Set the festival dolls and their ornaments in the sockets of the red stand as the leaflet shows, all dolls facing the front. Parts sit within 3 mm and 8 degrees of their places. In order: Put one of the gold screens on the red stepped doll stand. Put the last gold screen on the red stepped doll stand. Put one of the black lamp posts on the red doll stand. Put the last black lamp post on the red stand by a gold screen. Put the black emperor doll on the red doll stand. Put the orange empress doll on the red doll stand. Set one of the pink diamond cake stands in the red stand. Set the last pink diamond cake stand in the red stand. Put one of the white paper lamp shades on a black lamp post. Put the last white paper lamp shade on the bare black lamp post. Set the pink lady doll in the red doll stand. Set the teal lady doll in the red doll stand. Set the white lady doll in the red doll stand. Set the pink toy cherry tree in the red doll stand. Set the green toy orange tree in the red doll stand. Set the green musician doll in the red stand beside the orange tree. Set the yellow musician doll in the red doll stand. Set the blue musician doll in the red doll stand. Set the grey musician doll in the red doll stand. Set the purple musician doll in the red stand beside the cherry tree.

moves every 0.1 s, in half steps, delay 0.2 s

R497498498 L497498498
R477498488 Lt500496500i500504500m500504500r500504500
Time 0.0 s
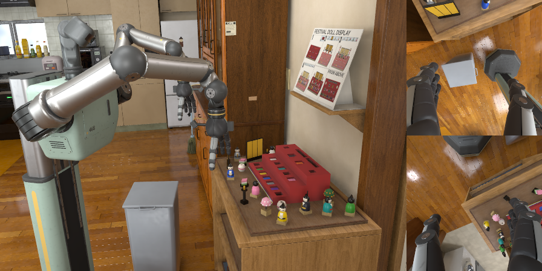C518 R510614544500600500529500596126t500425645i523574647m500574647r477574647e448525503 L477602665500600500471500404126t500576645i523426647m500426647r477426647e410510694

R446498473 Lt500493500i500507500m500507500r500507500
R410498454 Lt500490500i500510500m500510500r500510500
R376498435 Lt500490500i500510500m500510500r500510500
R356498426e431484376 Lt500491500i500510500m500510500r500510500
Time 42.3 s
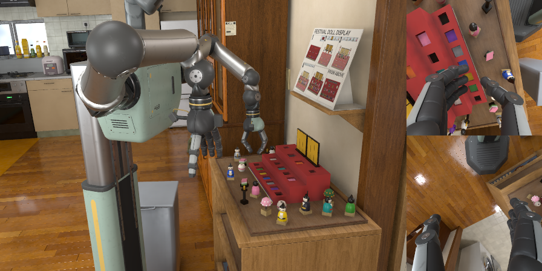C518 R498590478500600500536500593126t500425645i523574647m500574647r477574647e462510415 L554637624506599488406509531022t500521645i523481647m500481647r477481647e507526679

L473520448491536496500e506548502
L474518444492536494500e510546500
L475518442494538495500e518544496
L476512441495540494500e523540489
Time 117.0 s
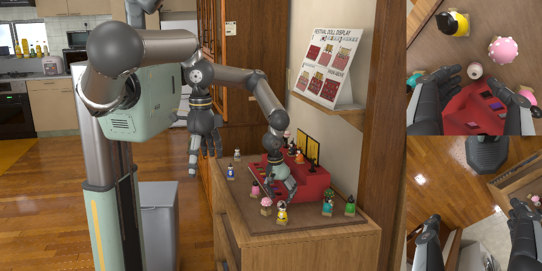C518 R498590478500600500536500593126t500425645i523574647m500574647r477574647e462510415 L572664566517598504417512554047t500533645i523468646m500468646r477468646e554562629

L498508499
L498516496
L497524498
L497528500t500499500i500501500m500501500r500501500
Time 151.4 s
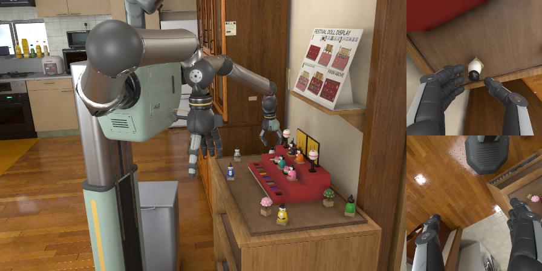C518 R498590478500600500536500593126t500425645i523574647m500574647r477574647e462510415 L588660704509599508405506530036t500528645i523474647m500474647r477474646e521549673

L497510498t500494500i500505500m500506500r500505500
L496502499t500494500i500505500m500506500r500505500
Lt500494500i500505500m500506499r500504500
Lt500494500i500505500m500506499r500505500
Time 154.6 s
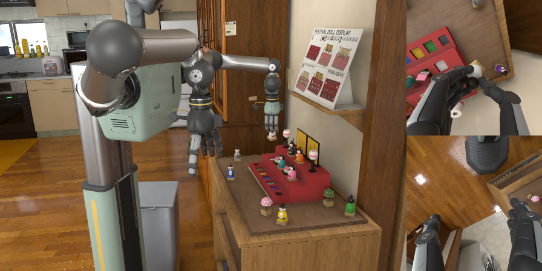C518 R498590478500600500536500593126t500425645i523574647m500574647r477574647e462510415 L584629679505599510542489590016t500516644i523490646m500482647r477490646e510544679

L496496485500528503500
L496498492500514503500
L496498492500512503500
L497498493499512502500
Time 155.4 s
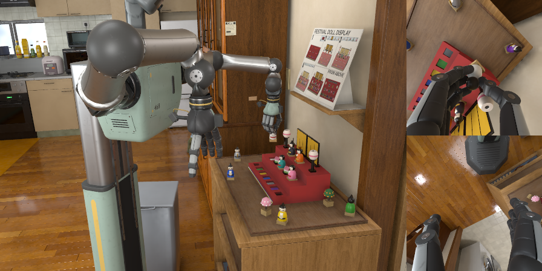C518 R498590478500600500536500593126t500425645i523574647m500574647r477574647e462510415 L583629672504599510578491562016t500516644i523490646m500482647r477490646e511544679

L496498495500512503500
L496498492499512502500
L496496492500512500500
L496496492502514501500t500496499m500509497
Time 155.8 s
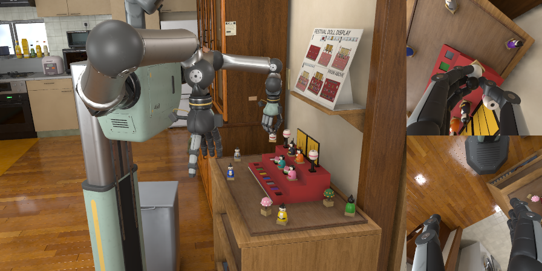C518 R498590478500600500536500593126t500425645i523574647m500574647r477574647e462510415 L583629670503599510585492552016t500516644i523490646m500482647r477490646e512544679

L496498492502514501500
L496498492502512501500
L496498492500512503500
L497498490499514502500
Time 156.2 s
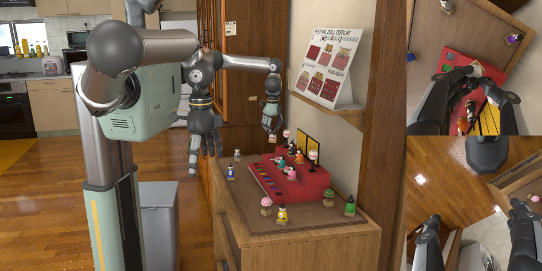C518 R498590478500600500536500593126t500425645i523574647m500574647r477574647e462510415 L583629669503599511590492543016t500516645i523490646m500482647r477490646e512544679

L497498493500514500500e504500498
L496496495502512501500e504500498
L496496492500512503500e507500497
L497498490500514503500e512464494
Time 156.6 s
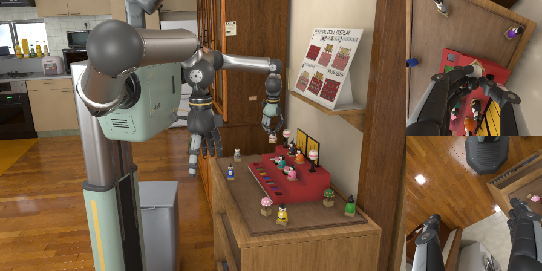C518 R498590478500600500536500593126t500425645i523574647m500574647r477574647e462510415 L582629667503599511594493534016t500516645i523490646m500482647r477490646e512544678

L497498490502514501500e507498497
L499496492502518501500e504496498
L496496492502520501500e503496500
L494494491500522503500e504494498
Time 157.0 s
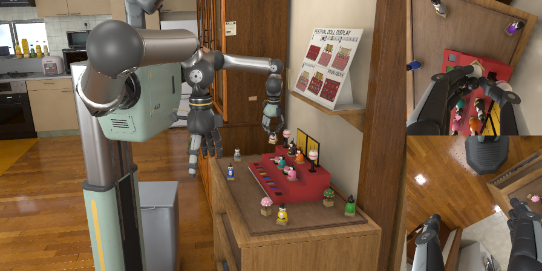C518 R498590478500600500536500593126t500425645i523574647m500574647r477574647e462510415 L582629666502599511596495528016t500516645i523490646m500482647r477490646e513544678

L495496489500522503500e504492498
L495498489502518501500e504494498
L492502480501540506500e511492495
L491508464503570510500
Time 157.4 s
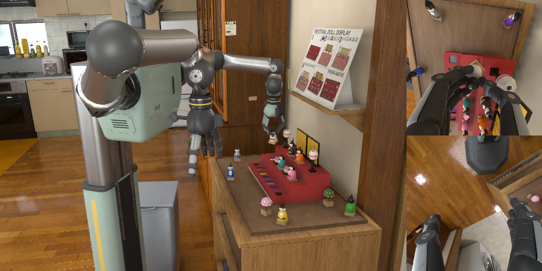C518 R498590478500600500536500593126t500425645i523574647m500574647r477574647e462510415 L582629664502599511599496513016t500516645i523490646m500482647r477490646e513543678

L492516457502582511500
L490524459502578511500
L491534469501558508500
Re502500501 L494542481501538506500e550402458
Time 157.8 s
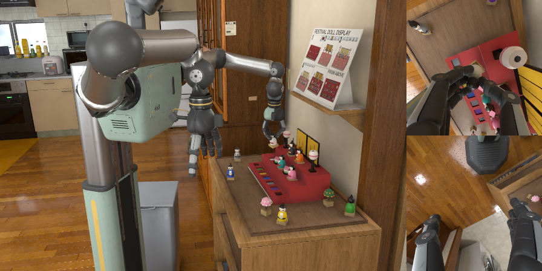C518 R498590478500600500536500593126t500425645i523574647m500574647r477574647e462510415 L581632657501599512593503464016t500516645i523490646m500482647r477490646e516541676

Re502500501 L497538490499520502500e543420464
L495528496e521432478
Re503500500 L492514501e532386456
Re500506500 Le532392456
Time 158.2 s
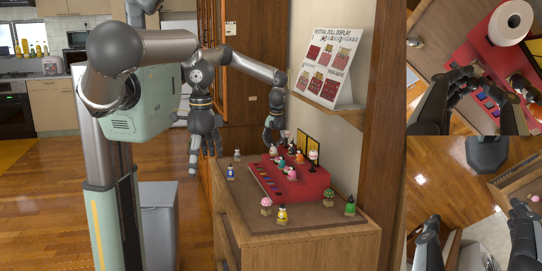C518 R499590478500600500536500593126t500425645i523574647m500574647r477574647e462510415 L581641652498599514581510442016t500516645i523490646m500482647r477490646e523537671

Re496510502 Le529400457
Re496506502 Le530398455
Re498506503 Le532398456
Re498506503 Le532398456
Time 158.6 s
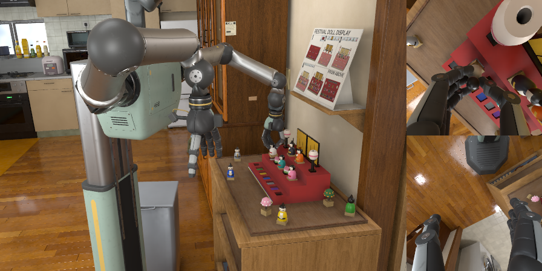C518 R498590478500600500536500593126t500425645i523574647m500574647r477574647e462509415 L580642653499599513581509442016t500516645i523490646m500482647r477490646e524535671

Re498506503 Le532398456
Re498506503 Le532398456
Re498506503 Le532398456
Re498506503 L494500501e532398456
Re498506503 Le532398456
Re498506503 Le532398456
Re498506503 Le532398456
Re498506503
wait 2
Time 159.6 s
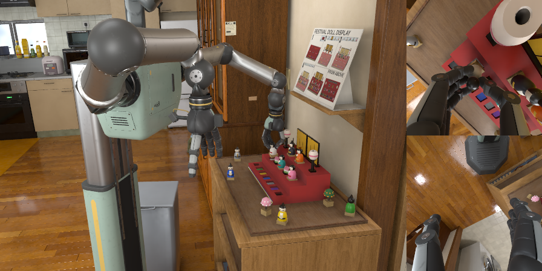C518 R498590478500600500536500593126t500425645i523574647m500574647r477574647e462509415 L580642653499599513581509442016t500516645i523490646m500482647r477490646e524535672

L498498499
L497504500501500498500
L499506502502500497500
L496506502502500497500e499512504
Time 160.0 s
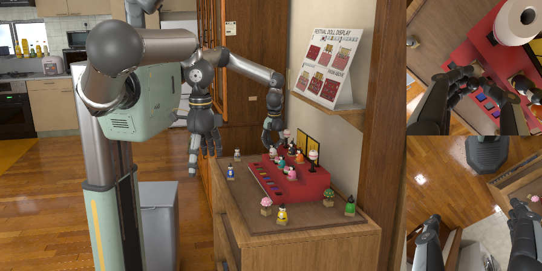C518 R498590478500600500536500593126t500425645i523574647m500574647r477574647e462510415 L580642653501599512581506441016t500516645i523490646m500482647r477490646e521539674

L494506501
L494508501
L500506497
L496504495
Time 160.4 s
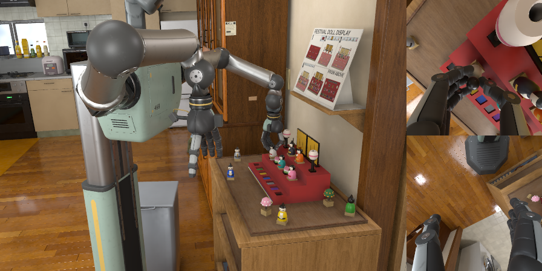C518 R498590478500600500536500593126t500425645i523574647m500574647r477574647e462510415 L580644653503599513581506442016t500516645i523490646m500482647r477490646e520541674

L493500493
L492498494
L494498495497500500500e500506503
L498500499492500504500e503506500
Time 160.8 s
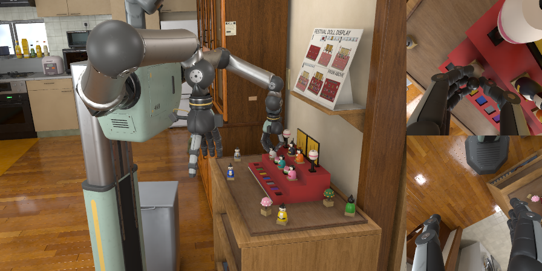C518 R498590478500600500536500593126t500425645i523574647m500574647r477574647e462510415 L580646653503599513581506442016t500516645i523490646m500482647r477490646e520541674

L503502507489500509500
L506502509487500511500
Re503500500 L506502509487500511500e514504491
L504502508487500508500
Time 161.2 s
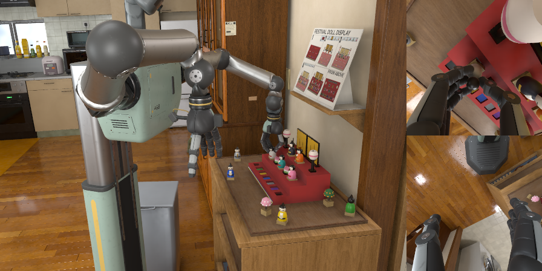C518 R498590478500600500536500593126t500425645i523574647m500574647r477574647e462510415 L580646653499600508581506441016t500516645i523490646m500482647r477490646e520542674

L503504510487500508500
L504502508489502509500
L502502504493500507500
hold
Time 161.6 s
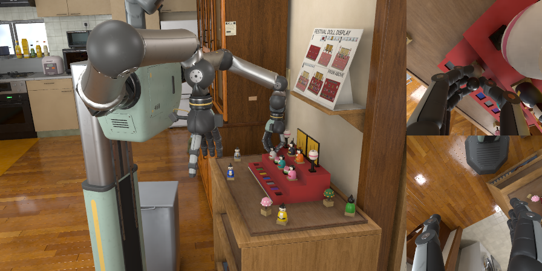C518 R498590478500600500536500593126t500425645i523574647m500574647r477574647e462510415 L581647655492600498580505441016t500516645i523490646m500483647r477490646e523542672

hold
L497498500
hold
Lt500498499m500504499
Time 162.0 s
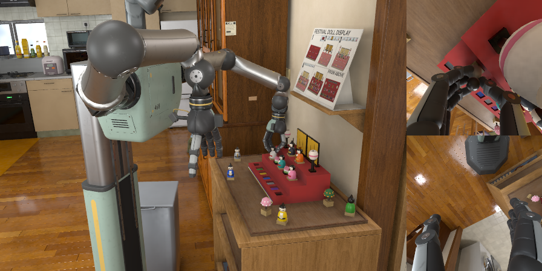C518 R498590478500600500536500593126t500425645i523574647m500574647r477574647e462510415 L582648655489599495580506440015t500516645i523490646m500483647r477490646e525542671

L498496499t500499500m500501500
Lt500501500i500499500m500499500r500499500
hold
Lt500501500i500498500m500499500r500498500
Lt500502500i500498500m500499500r500498500
L497490498t500506499i500494500m500495499r500494500
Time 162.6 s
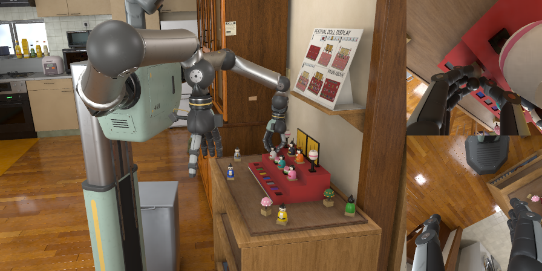C518 R498590478500600500536500593126t500425645i523574647m500574647r477574647e462510415 L582648655489599495580506440018t500517645i523490646m500482647r477489646e525542671

L498476499t500507500i500489501m500494500r500491501
L495462486500498500500t500505500m500496500r500491501
L489452465500490500500m500499500
L481456437500480500500m500501500
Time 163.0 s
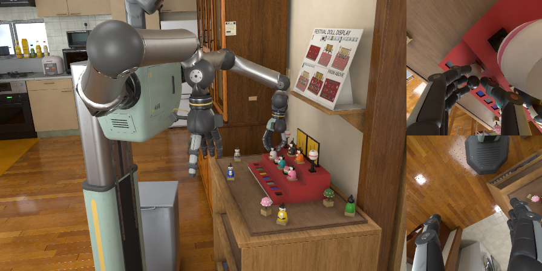C518 R498590478500600500536500593126t500425645i523574647m500574647r477574647e462510415 L582646655489599495580506440026t500522645i523484646m500478647r477484646e525542671

L474470410501472498500
L470484392501468498500t500503500i500496500m500498500r500496500
L470494385500466500500t500507500i500493500m500494500r500493500
L470502387500466500500t500510500i500490500m500491500r500490500
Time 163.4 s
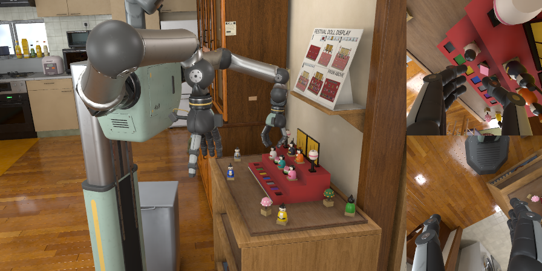C518 R498590478500600500536500593126t500425645i523574647m500574647r477574647e462510415 L578637642490599494588505452029t500524645i523478647m500477647r477478646e522541673

L469506389500464500500m500492500
L469508389500464500500
L469512389499466502500
L469516389499466502500e555494451
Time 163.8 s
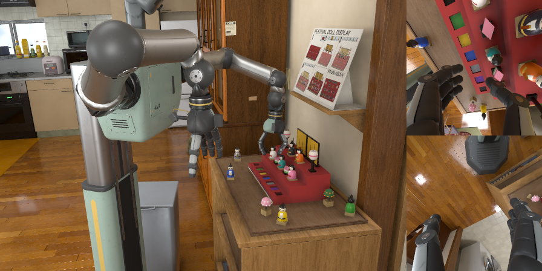C518 R498590478500600500536500593126t500425645i523574647m500574647r477574647e462510415 L572638617493599493597505476045t500532645i523469647m500469647r477469647e527541669

L471518390500464500500e558498443
L471520390500464500500e560504435
L469522389497466500500e558508431
L471526393497468500500e556510422
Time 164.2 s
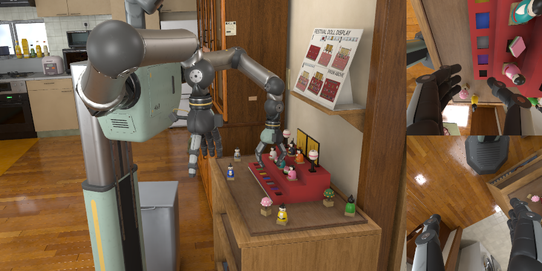C518 R498590478500600500536500593126t500425645i523574647m500574647r477574647e462510415 L566641593495599491600505503049t500534645i523467647m500467647r477467647e539540659

L473530401499470502500
L477532416500472500500
L481532434498478499500
L487528456497486500500
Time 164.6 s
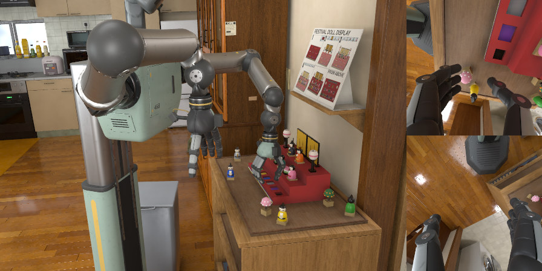C518 R498590478500600500536500593126t500425645i523574647m500574647r477574647e462510415 L560647572496599489597506524049t500534645i523467647m500467647r477467647e551542641

L492524480
L496516495498498499500
hold
hold
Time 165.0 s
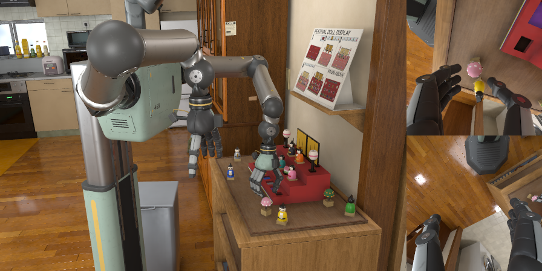C518 R498590477500600500536500593126t500425645i523574647m500574647r477574647e462510415 L557654558497599488592507537049t500534645i523467647m500467647r477467647e555548632

hold
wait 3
L499498502
L500498503
hold
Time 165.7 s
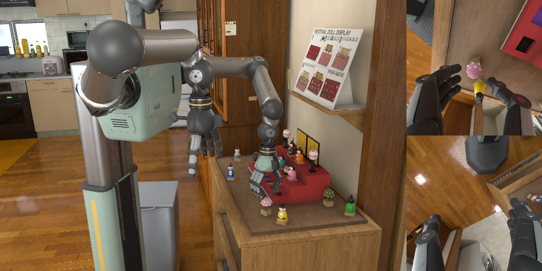C518 R498590478500600500536500593126t500425645i523574647m500574647r477574647e462510415 L557655558498599488592507538049t500534645i523467647m500467647r477467647e555548632

hold
hold
L497514500
L496530502500498500500
L496542502
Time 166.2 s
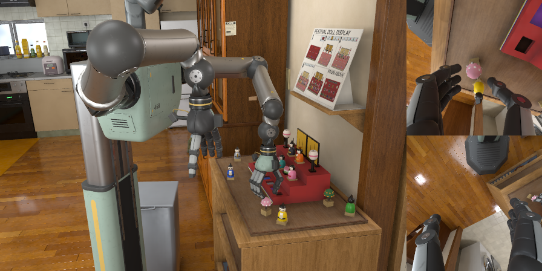C518 R498590478500600500536500593126t500425645i523574647m500574647r477574647e462510415 L557655559498599488592507538049t500534645i523467647m500467647r477467647e555548632

L497548500t500498500i500502500m500502500r500502500
L497544500t500495500i500506500m500506500r500505500e505518484
L499534502t500491500i500509500m500509500r500508500e503514485
L500518500t500489500i500511500m500511500r500510500
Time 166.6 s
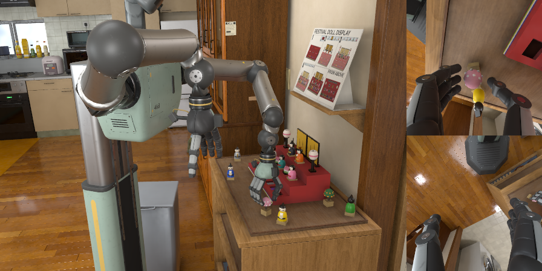C518 R498590478500600500536500593126t500425645i523574647m500574647r477574647e462510415 L557664559498599488592507539049t500534645i523468647m500467647r477468647e555553631

L497506500t500488500i500511500m500511500r500511500
L497500500t500488500i500511500m500512500r500512500
Lt500498499i500502499m500502499r500501499
Lt500494498i500504499m500504499r500503499
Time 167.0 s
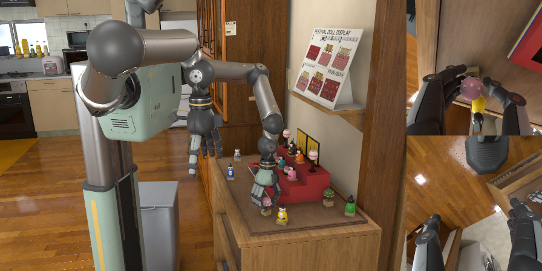C518 R498590478500600500536500593126t500425645i523574647m500574647r477574647e462510415 L557669559498599488592507539027t500524645i523479647m500479647r477478647e555555629

Lt500494498i500504499m500504499r500502499
Lt500493498r500504499
Lt500495499m500504499
Lt500497499m500506498r500502500
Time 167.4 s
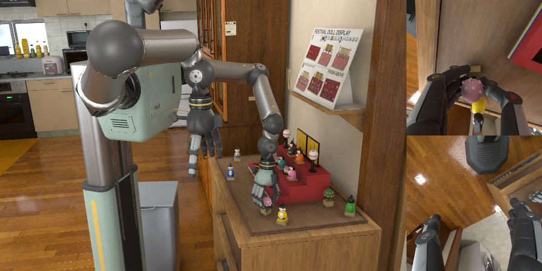C518 R498590478500600500536500593126t500425645i523574647m500574647r477574647e462510415 L557669559498599488592507539016t500517644i523485646m500484647r477483646e555555629

Li500501500
hold
Lm500507498
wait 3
L499484502
L500468503501496498500
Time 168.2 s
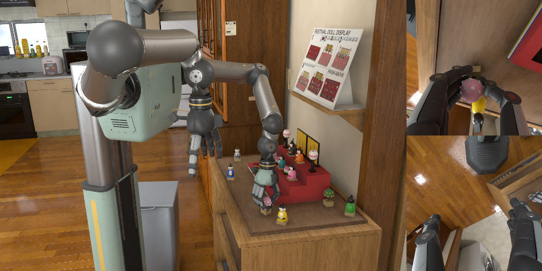C518 R498590478500600500536500593126t500425645i523574647m500574647r477574647e462510415 L557669559498599488592507539014t500516644i523488646m500484647r477486646e555555629

L505456514505480494500
L512450528507462487500
L521452540506448482500
L525460548505438479500
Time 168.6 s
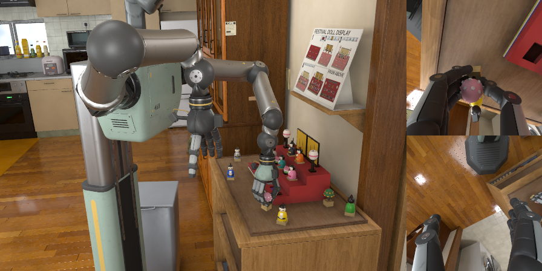C518 R498590478500600500536500593126t500425645i523574647m500574647r477574647e462510415 L558664560501599489589504545014t500516644i523488646m500484647r477486646e555552631

L529468553503432475500e493484517
L529478553500432473500
L529488548497436470500
L526498546496442472500
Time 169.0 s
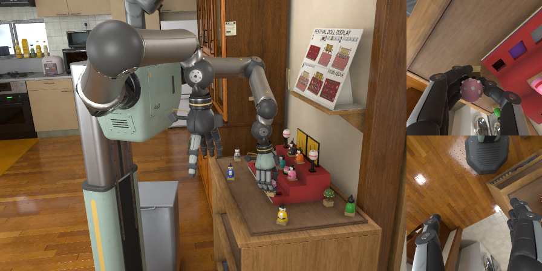C518 R498590478500600500536500593126t500425645i523574647m500574647r477574647e462510415 L564655571520598497560490579014t500516644i523488646m500484647r477486646e553548637

L522510538494454478500
L518520526495468484500
L511522515497482490500
L504518505
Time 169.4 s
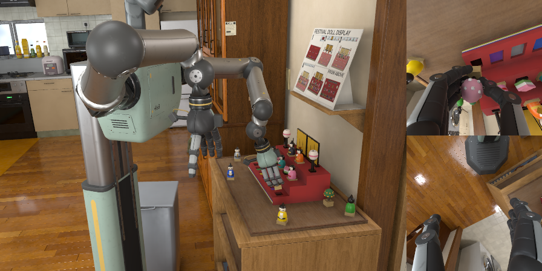C518 R498590478500600500536500593126t500425645i523574647m500574647r477574647e462510415 L571654580538592506519486597014t500516644i523488646m500484647r477486646e551550640

L499510502
hold
hold
hold
